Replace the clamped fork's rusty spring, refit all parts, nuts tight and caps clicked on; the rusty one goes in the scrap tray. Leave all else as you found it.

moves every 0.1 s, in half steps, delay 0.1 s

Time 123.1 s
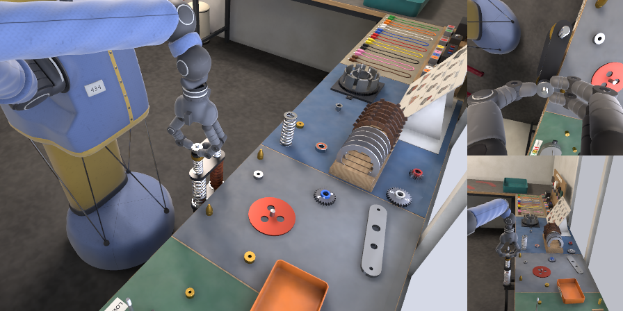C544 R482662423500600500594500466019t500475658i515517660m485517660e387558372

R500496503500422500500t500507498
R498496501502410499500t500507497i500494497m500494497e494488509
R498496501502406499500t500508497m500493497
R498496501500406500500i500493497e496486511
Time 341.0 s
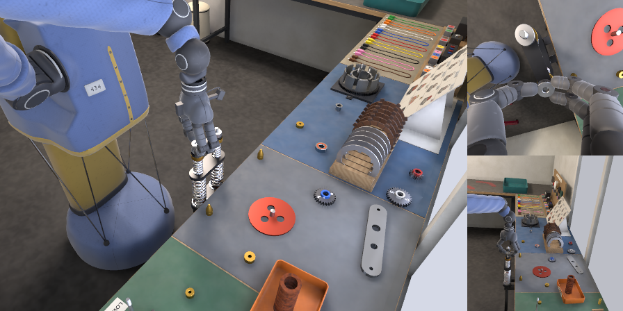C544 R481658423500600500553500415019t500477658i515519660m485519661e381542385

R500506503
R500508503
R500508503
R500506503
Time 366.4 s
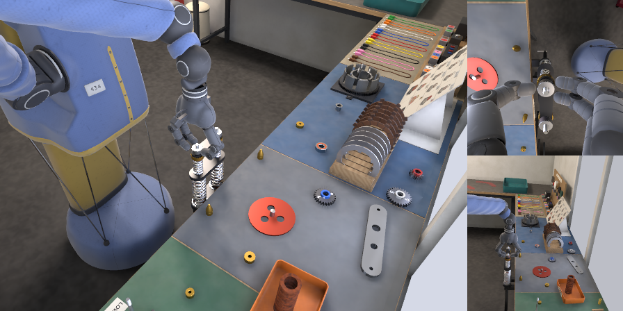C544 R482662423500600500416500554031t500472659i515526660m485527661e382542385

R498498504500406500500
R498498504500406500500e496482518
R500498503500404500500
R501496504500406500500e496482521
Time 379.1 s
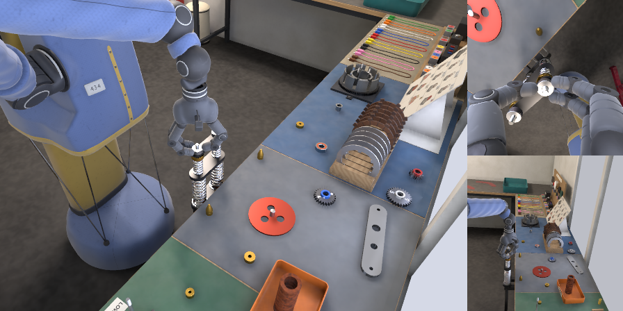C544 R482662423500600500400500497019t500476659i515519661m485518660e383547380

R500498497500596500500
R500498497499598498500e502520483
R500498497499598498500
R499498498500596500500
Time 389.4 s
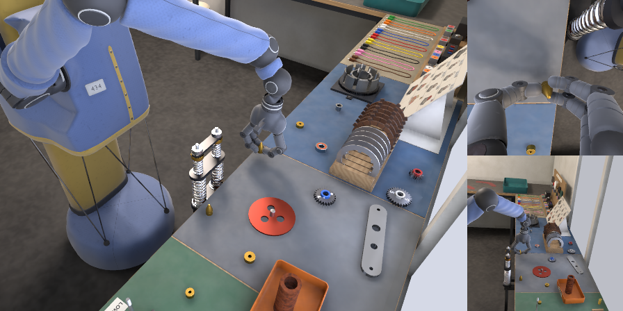C544 R530687454493600504418492557008t500484658i515514659m485514660e437554416

R462416489t500505498i500496499e446454498
R449416485t500506497i500496498m500494497e440454490
R442418483e434454489
R442420483t500507497i500495498m500493497e432458493
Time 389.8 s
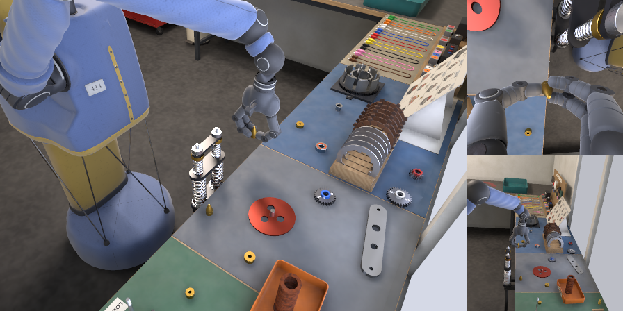C544 R521669451494600504418492557007t500484658i515514660m485514660e423543415

R442420483e431460494
R441420484e432460496
R441420484e434464495
R445426486e443484480
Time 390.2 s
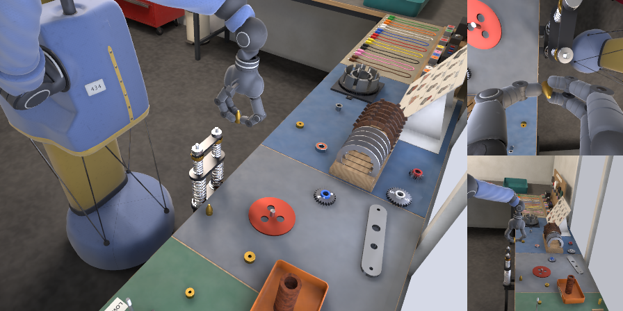C544 R508651447494600504418493557007t500484658i515513660m485514660e406533413

R449450485e456498471
R458494487e471504472
R472522493
R489532498
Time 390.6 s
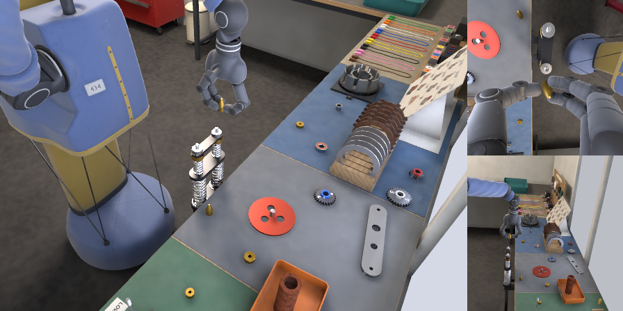C544 R497642443494600505418492557007t500484658i515513660m485514660e395531407

R497524502t500505497i500496498
R498510504t500504498i500497498m500494497
hold
hold
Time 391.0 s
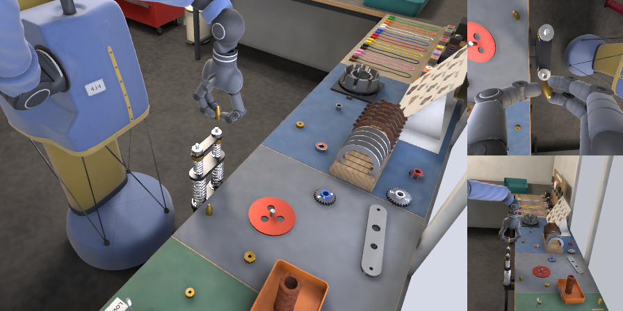C544 R496647443493600504418492557007t500484658i515513660m485514660e396533405

hold
hold
R498510497
R494522495
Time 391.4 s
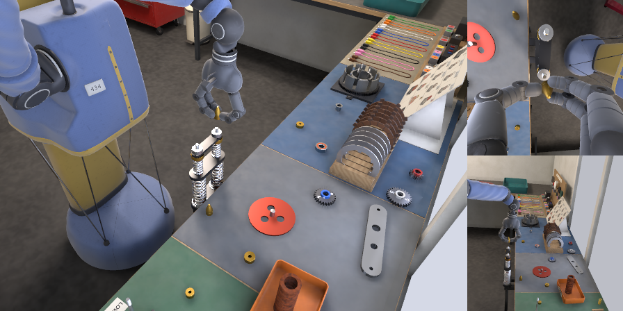C544 R495647443493600504418492557007t500484658i515513660m485514660e396533404

R494528495
R497526500
R500514503
hold
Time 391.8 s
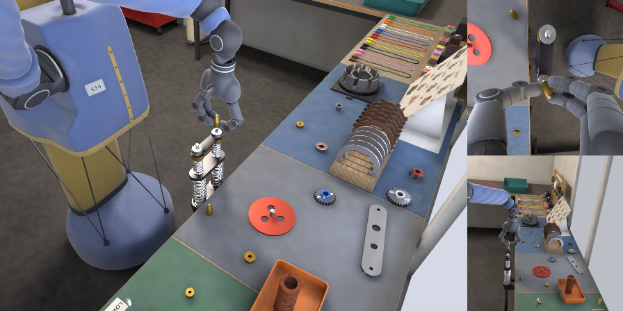C544 R495654441493600505418492557007t500484658i515513660m485514660e397536401

hold
hold
R498498501
R498502501
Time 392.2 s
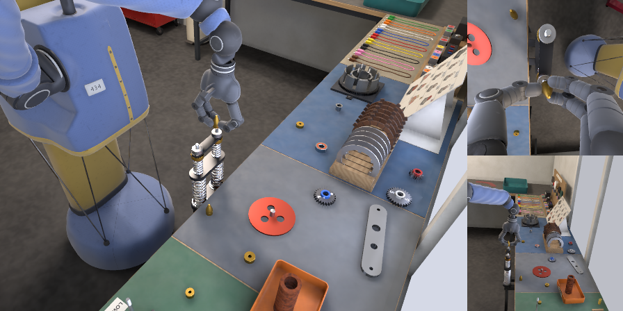C544 R495654441493600504418492557007t500484658i515513660m485514660e397536401

R500506503499498498500
R500508503
R498508504500500500500
R498508504
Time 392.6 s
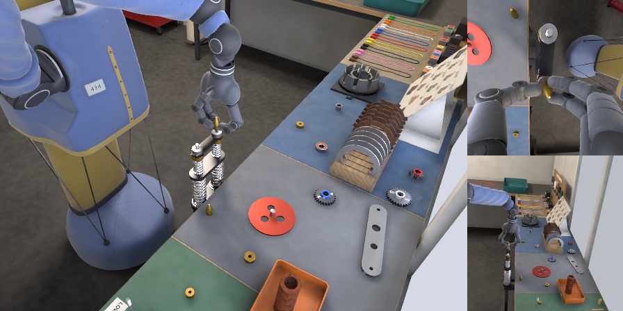C544 R495655441494600504418492556007t500484658i515513659m485514660e397536400

R500508503t500505498
R500508503t500506497i500496498m500494497
R500506503e503502498
R498502501m500493497
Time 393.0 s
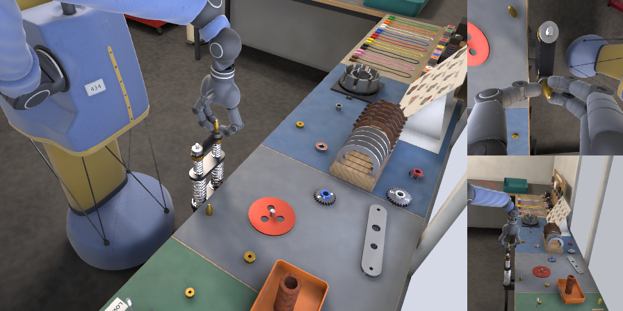C544 R495658441493600504418492556007t500484658i515513659m485514660e398538399

hold
hold
R500506503t500511494i500492496m500489495
R500512503t500518490i500486493m500484491
R498516504t500519489i500485492m500483490
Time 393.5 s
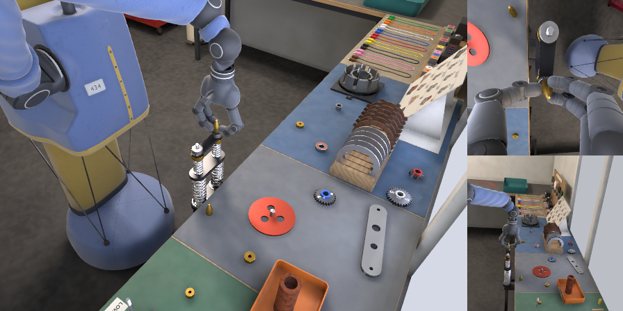C544 R495658441494600504418492556007t500484658i515513659m485514659e398537400

R497520502
R497524502t500519488m500483491
R497526502
R497528502
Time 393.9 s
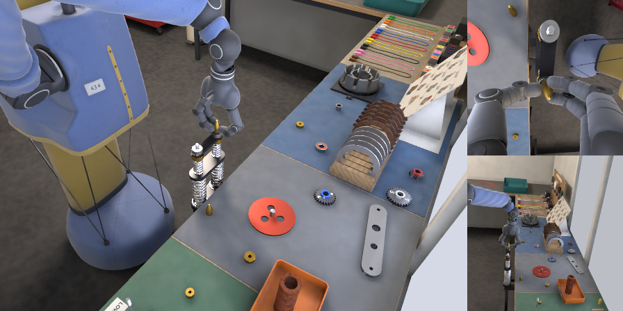C544 R495659441494600504418493556006t500484657i515512658m485514659e399538399

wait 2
R497520502
R497514502
R497510502
R497504502
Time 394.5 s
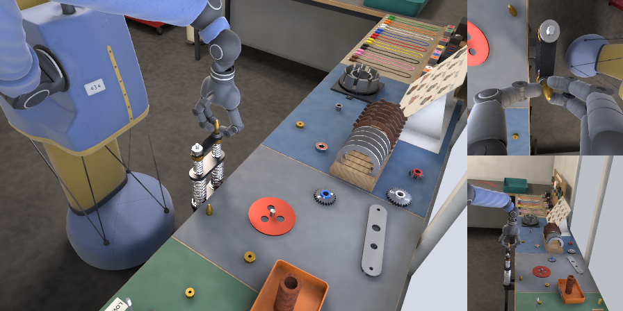C544 R495659441494600505418492556006t500484657i515512658m485514659e399538399

R497498502
R497494502
R497494502
hold
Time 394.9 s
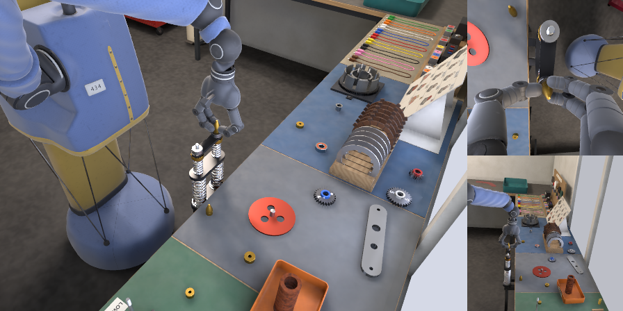C544 R495658441493600505418492556006t500485658i515512659m485514660e399538399

hold
R498496504
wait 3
Rt500512493i500491495m500489495
Rt500502499i500498499m500498499
Rt500499500i500501500m500501500
Rt500497500i500503500m500503500
